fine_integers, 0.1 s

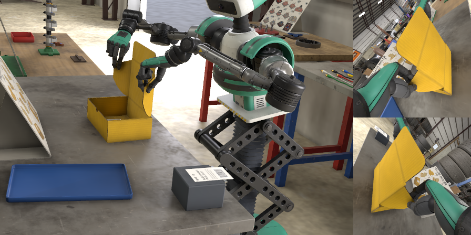R 518 -125 200, 22 10 -97, 50 84 20, 0, tips 15 42 124, 24 53 126, 7 53 125, -10 42 56, -22 42 51. L 491 163 196, 23 -5 -97, -66 72 -20, 0, tips 15 -41 124, 25 -52 125, 6 -53 125, -10 -43 56, -22 -42 51. Base. Camera 1019 1712 688, -36 -87 -34, -93 35 9
51822,-12490,19972,7986,28357,2354,0,1517,4153,12355,2449,5275,12552,675,5319,12468,-1006,4231,5614,-2175,4152,5063,49053,16289,19633,-10852,27278,-2023,0,1499,-4120,12371,2474,-5207,12531,559,-5299,12488,-986,-4288,5605,-2186,-4178,5063,0,0,0

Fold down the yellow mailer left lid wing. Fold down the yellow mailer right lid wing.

52327,-11866,19947,5776,28885,3135,30,2217,7753,10255,1816,3259,11532,431,3633,11485,-1006,4331,5614,-2136,4154,5057,49651,15610,19506,-8736,28070,-2781,0,2177,-7797,10182,1792,-3198,11438,449,-3520,11461,-997,-4314,5603,-2116,-4100,5124,13,7,0
